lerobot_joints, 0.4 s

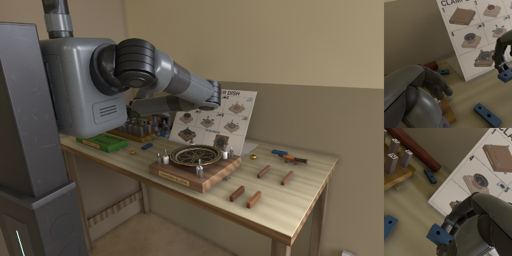R joints 62 29 -83 104 26 -85 101, 532 60 93, 1 0 -100, 99 -10 1, 19, tips 17 30 123, 25 66 124, 6 65 124, -13 42 57. L joints 9 76 -27 117 83 -35 19, 530 247 118, -7 -45 -89, -96 29 -7, 64, tips 17 -5 124, 27 -83 125, 6 -88 125, -13 -40 67. Torso joints 688. Base. Camera -411 -659 469, 83 48 -29, 49 -87 -4
{"right_j1.pos": 61.9, "right_j2.pos": 28.6, "right_j3.pos": -83.4, "right_j4.pos": 104.1, "right_j5.pos": 26.0, "right_j6.pos": -84.9, "right_j7.pos": 100.6, "right_grip.pos": 20, "right_thumb_x.pos": 16.8, "right_thumb_y.pos": 29.9, "right_thumb_z.pos": 123.1, "right_index_x.pos": 25.2, "right_index_y.pos": 65.6, "right_index_z.pos": 124.3, "right_middle_x.pos": 5.6, "right_middle_y.pos": 65.5, "right_middle_z.pos": 124.2, "right_ring_x.pos": -13.5, "right_ring_y.pos": 42.1, "right_ring_z.pos": 56.6, "left_j1.pos": 9.3, "left_j2.pos": 75.6, "left_j3.pos": -26.5, "left_j4.pos": 116.6, "left_j5.pos": 82.9, "left_j6.pos": -34.7, "left_j7.pos": 19.0, "left_grip.pos": 67, "left_thumb_x.pos": 17.0, "left_thumb_y.pos": -4.7, "left_thumb_z.pos": 123.9, "left_index_x.pos": 26.8, "left_index_y.pos": -82.8, "left_index_z.pos": 124.7, "left_middle_x.pos": 5.6, "left_middle_y.pos": -88.1, "left_middle_z.pos": 124.6, "left_ring_x.pos": -13.1, "left_ring_y.pos": -40.3, "left_ring_z.pos": 66.9, "t1.pos": 688.2, "forward.pos": 0.0, "left.pos": 0.0, "turn_left.pos": 0.0}

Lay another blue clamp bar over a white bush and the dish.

{"right_j1.pos": 59.5, "right_j2.pos": 48.1, "right_j3.pos": -83.9, "right_j4.pos": 122.2, "right_j5.pos": 25.1, "right_j6.pos": -69.1, "right_j7.pos": 82.0, "right_grip.pos": 4, "right_thumb_x.pos": 17.8, "right_thumb_y.pos": 43.0, "right_thumb_z.pos": 119.6, "right_index_x.pos": 24.3, "right_index_y.pos": 59.1, "right_index_z.pos": 122.5, "right_middle_x.pos": 5.6, "right_middle_y.pos": 58.9, "right_middle_z.pos": 121.9, "right_ring_x.pos": -13.3, "right_ring_y.pos": 41.3, "right_ring_z.pos": 57.0, "left_j1.pos": 20.2, "left_j2.pos": 66.9, "left_j3.pos": -32.4, "left_j4.pos": 109.3, "left_j5.pos": 92.8, "left_j6.pos": -47.4, "left_j7.pos": -16.5, "left_grip.pos": 43, "left_thumb_x.pos": 17.0, "left_thumb_y.pos": -18.3, "left_thumb_z.pos": 123.6, "left_index_x.pos": 26.5, "left_index_y.pos": -75.0, "left_index_z.pos": 124.8, "left_middle_x.pos": 5.6, "left_middle_y.pos": -75.7, "left_middle_z.pos": 124.7, "left_ring_x.pos": -13.2, "left_ring_y.pos": -40.2, "left_ring_z.pos": 66.6, "t1.pos": 688.7, "forward.pos": 0.0, "left.pos": 0.0, "turn_left.pos": 0.0}
